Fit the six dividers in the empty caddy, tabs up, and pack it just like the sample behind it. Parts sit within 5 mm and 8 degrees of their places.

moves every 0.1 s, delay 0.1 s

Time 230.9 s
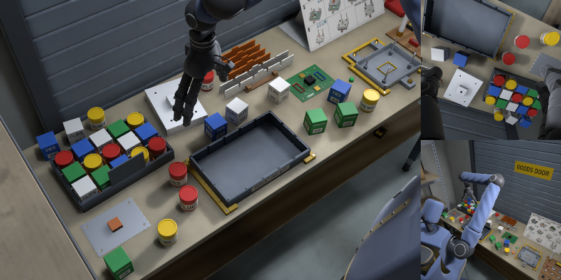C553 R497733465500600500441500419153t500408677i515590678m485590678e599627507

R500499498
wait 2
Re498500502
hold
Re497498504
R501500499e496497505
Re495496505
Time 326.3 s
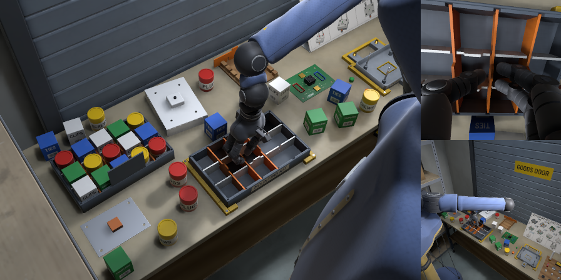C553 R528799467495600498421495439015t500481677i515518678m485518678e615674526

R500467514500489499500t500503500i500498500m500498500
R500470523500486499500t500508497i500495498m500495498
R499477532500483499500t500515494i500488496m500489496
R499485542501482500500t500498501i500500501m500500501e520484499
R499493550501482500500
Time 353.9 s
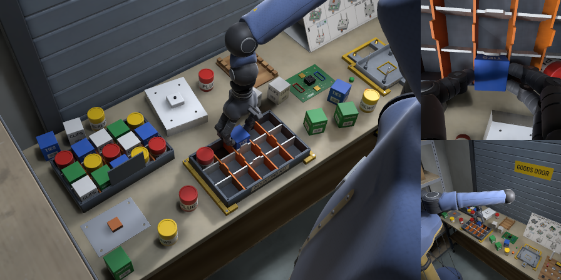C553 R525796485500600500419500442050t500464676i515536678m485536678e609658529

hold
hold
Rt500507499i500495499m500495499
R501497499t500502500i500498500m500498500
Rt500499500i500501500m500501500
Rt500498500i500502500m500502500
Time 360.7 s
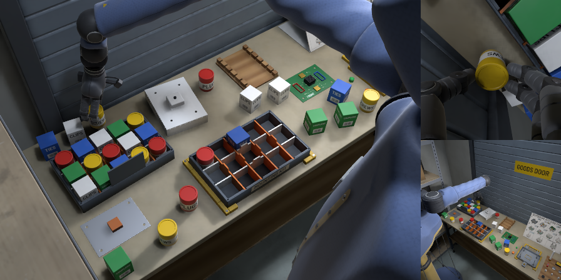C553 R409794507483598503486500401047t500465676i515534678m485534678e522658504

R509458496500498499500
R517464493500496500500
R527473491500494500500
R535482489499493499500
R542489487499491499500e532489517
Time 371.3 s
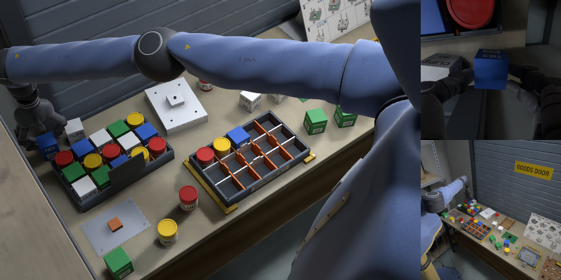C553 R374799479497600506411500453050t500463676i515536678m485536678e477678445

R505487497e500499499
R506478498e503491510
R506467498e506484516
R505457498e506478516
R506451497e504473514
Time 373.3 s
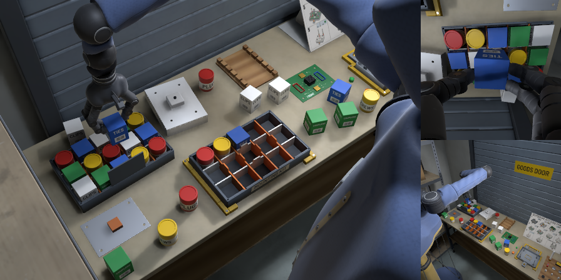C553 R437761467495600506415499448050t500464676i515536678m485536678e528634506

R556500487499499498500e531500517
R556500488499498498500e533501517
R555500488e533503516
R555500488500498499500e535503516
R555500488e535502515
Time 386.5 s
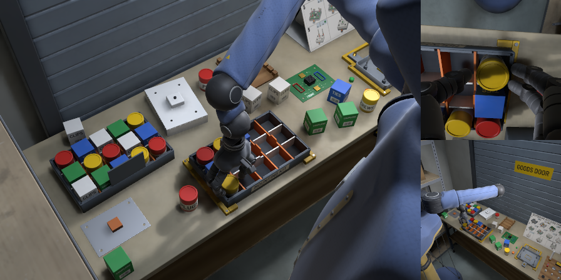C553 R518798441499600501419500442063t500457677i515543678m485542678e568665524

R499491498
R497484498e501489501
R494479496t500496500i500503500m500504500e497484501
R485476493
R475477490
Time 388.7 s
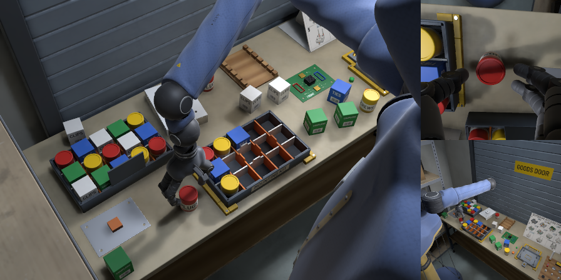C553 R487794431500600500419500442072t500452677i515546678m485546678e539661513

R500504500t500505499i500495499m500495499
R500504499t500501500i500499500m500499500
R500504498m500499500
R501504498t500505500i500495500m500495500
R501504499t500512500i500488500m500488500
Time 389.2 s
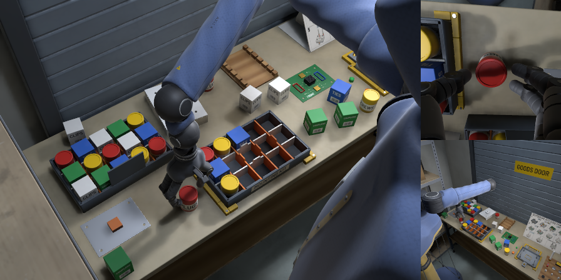C553 R487797431500600500419500441064t500457676i515543678m485543678e539663513

R500504499t500512500i500488500m500488500
Rt500502500i500498500m500498500
Rt500503499i500498499m500499499
R500499499t500507498i500496499m500497499
Rt500509498i500494499m500495499
Rt500510498i500492499m500493499
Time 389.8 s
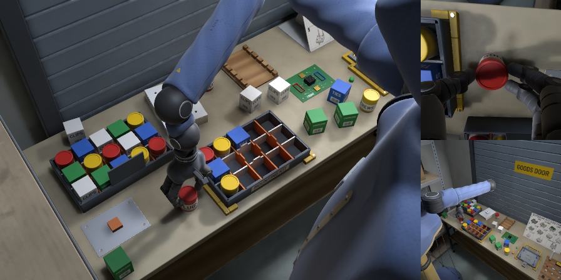C553 R487798431500600500419500442048t500465676i515535678m485535678e539665513

Ri500491498
Rm500492499
Rm500493499
R501498498
R501495498
R500489499
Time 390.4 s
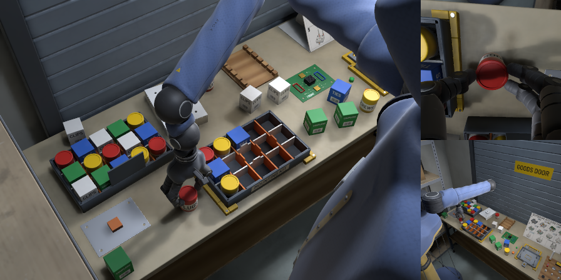C553 R487798431500600500419500442047t500465676i515535678m485534678e539665513

R500482499
R501474498
R502466499
R505462503e511475507
R510463507e516473508
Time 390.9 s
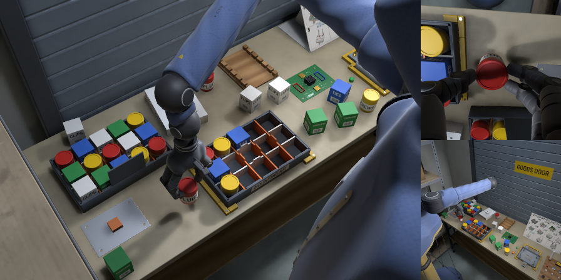C553 R487785432499600500419500442047t500465676i515535678m485534678e540658514

R517469512
R523478518
R530486523
R536493528e552496518
R538497531e557498517
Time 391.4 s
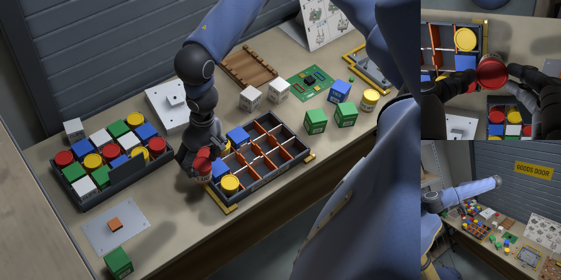C553 R497773440499600500419500442047t500465676i515535678m485534678e556648521

R539498532e561500515
R539499531e564501513
R539501531e567501509
R538502531e565502507
R535504528e561506503
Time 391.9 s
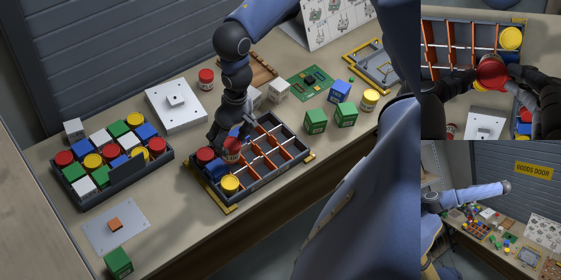C553 R520774460499600500419500441047t500465676i515535678m485534678e589647528

R529503524e551502501
R524507517
R515504512
R509504507
R505502503
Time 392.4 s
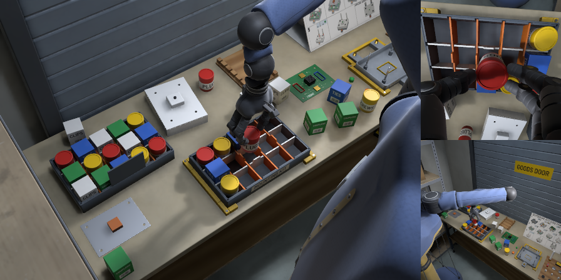C553 R533777471500600500419500442047t500465676i515535678m485534678e613649529

hold
hold
hold
R501505499
R501513499501501501500
R501518499
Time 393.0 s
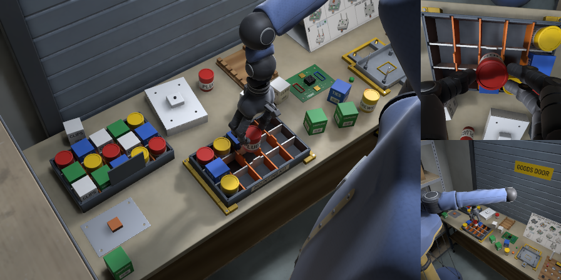C553 R534777472500600501419500442047t500465676i515535678m485534678e615650529

R500519499500500501500
R500519499e500507499
R501520499
R500520499
R500520499
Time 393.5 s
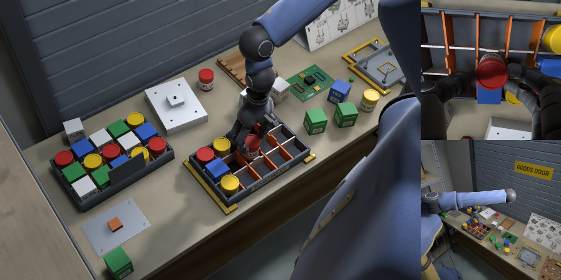C553 R534790472499600501419500442047t500465676i515535678m485534678e612655529

R501516499
R501510499
R500503498
hold
hold
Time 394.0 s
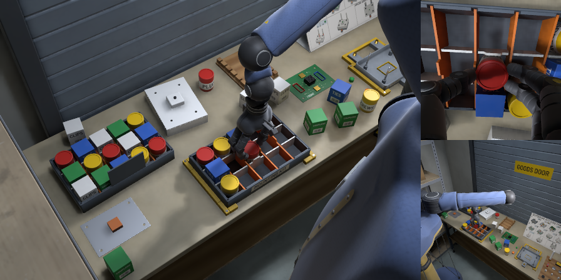C553 R534797472499600501419500442047t500465676i515535678m485534678e611659529

hold
Rt500505499i500496499m500496499
R501497499t500501500i500499500m500499500
Rt500498500i500502500m500502500
Rt500497500i500503500m500503500
Rt500496500i500504500m500504500
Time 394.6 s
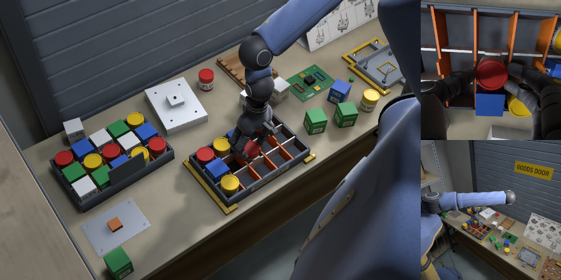C553 R534797472499600501419500442050t500463677i515536678m485535678e611658529

Rt500492500i500508500m500508500
Ri500506500
R500498498
R500495498m500502500
R500490499
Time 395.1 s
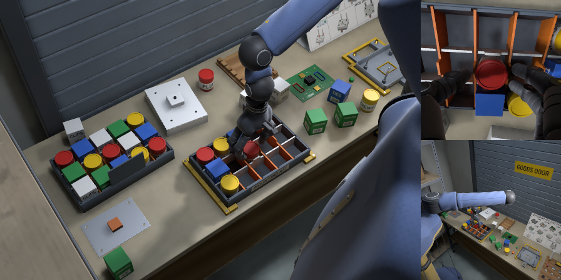C553 R534797472499600501419500442065t500456677i515543678m485543678e611658529

R501484503500499500500
R501479508500498500500t500497500i500503500m500503500
R501477517500497500500e520485499
R502478527500497500500t500497500i500503500
R502483538500496500500
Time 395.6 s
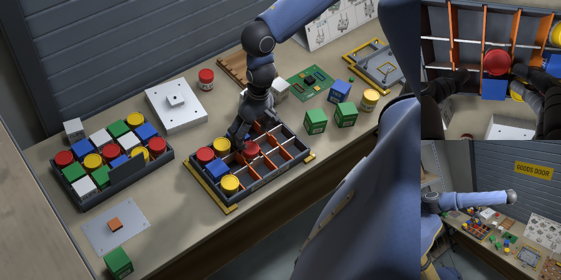C553 R535789476499600501420499440069t500454677i515545678m485545678e617654528

R503489546500495499500m500501500
R503495551500495499500
R503498554501496500500
R503501554501495500500e516497497
R503504552501495500500e509497498
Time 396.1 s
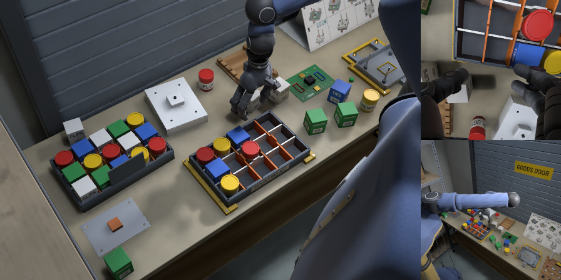C553 R536784505499600500426499433072t500452677i515546678m485546678e631651526

R503509547501496500500
R503512541501496500500
R502514531501496500500
R501513521501497500500
R501510511
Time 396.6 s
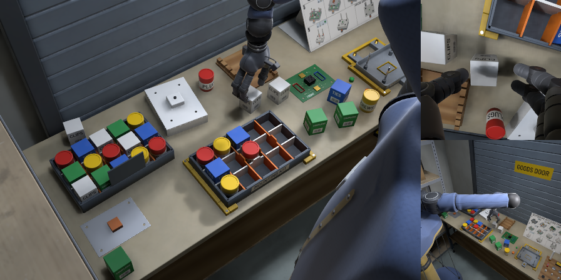C553 R538791528500600499432499427072t500452677i515546678m485546678e633651526

R500505505
R501501500
hold
hold
Rt500501500i500499500m500499500
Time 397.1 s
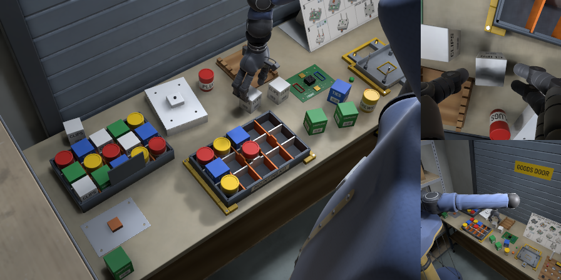C553 R538793530500600500432500426072t500452677i515546678m485546678e632652526

R500500499t500502500
R499502499t500505500i500496500m500496500
R500503499t500502500i500499500m500498500
R500503499500501500500t500506500i500495500m500495500
R500503500t500501500i500499500m500499500
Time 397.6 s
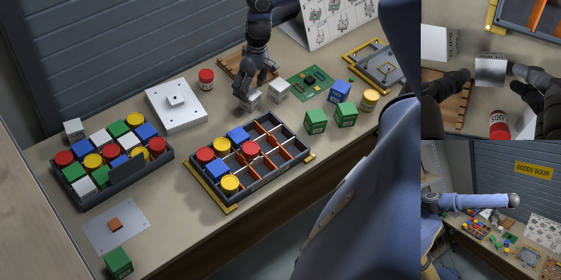C553 R538795531500600500432500426066t500455677i515544678m485544678e631653526

R500503500t500499500
R500504499t500498500
R500504498t500501500i500499500m500499500
R500503498t500510500i500491500m500491500
R501503499t500512500i500488500m500488500
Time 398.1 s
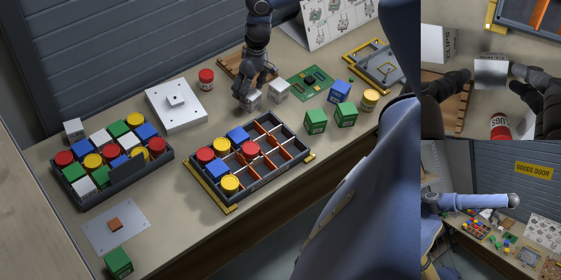C553 R538798531500600500432500427064t500456677i515543678m485542678e630654526

R501502499t500507500i500493500m500493500
Rt500501499i500500499m500499499
R501498499t500505498i500497499m500497499
Rt500509497i500495498m500494498
Ri500494499
R500498498t500509498i500492499m500492499
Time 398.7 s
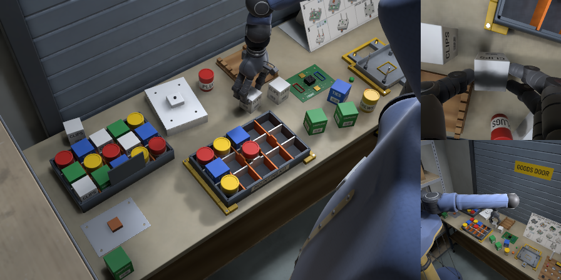C553 R538799531500600500432500427051t500463676i515537678m485537678e630654526

R500498498
hold
R500497498
R500495499
R500490499
R501482498
R501474498
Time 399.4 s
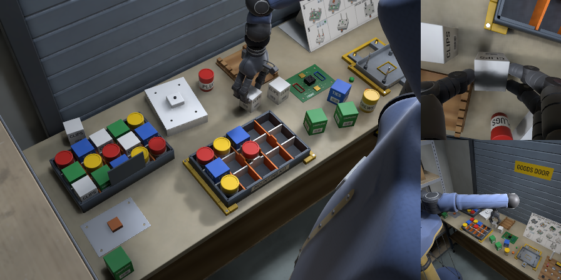C553 R538797531500600500432500427050t500464676i515536678m485536678e631654526

R500466497
R501462493
R501463487500501500500
R501467479500502499500e508492499
R502475471500502499500e505493498
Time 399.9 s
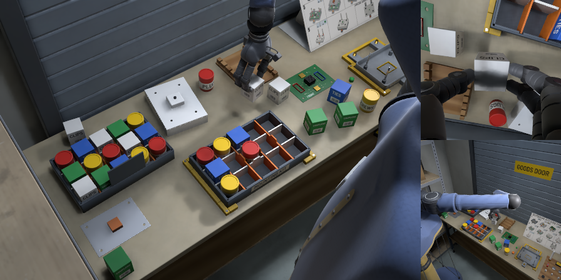C553 R538780528499600500431500427050t500464676i515536678m485536678e638650525

R503483463500503499500e503496499
R504492455500503499500
R504496449499503499500
R504498447499504500500
R504499447499505500500
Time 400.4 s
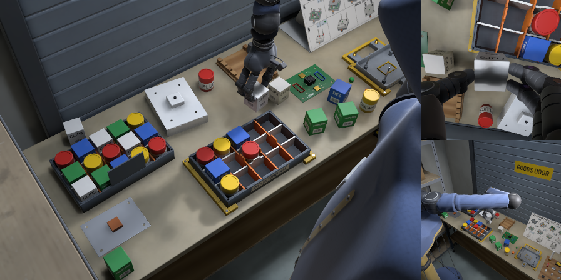C553 R539773508500600501428501431050t500464676i515536678m485536678e639649524

R505500447500504500500e488501503
R505499447500504500500e484499505
R504500447499504500500
R504502449499504499500
R504504453499503499500
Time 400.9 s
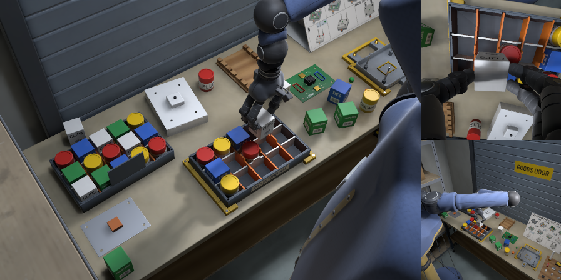C553 R542773480500600501422500437050t500464676i515536678m485536678e630649526

R503506460499503500500
R503506468
R503505476500502500500
R502504485e492502501
R501503492e499501500
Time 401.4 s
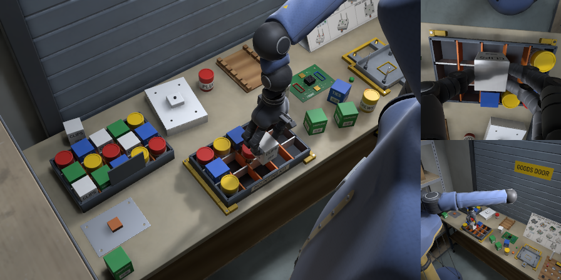C553 R543777461500600501419501441050t500464676i515536678m485536678e616653528

Re505500500
hold
hold
hold
R500505498499500501500
